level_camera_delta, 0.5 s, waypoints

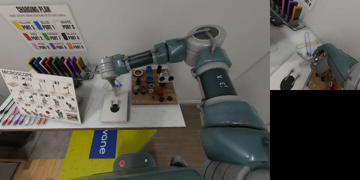R -135 464 392, 1 100 0, -18 0 98, 26, tips 13 25 124, 23 67 125, 6 66 124, -10 43 56, -22 41 51. Base. Head -6 55. Camera 636, 0 81 58, 100 0 0

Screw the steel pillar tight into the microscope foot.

R500500500499401500501t501500500i500501500m500501501r500498508l500498505 B500500500
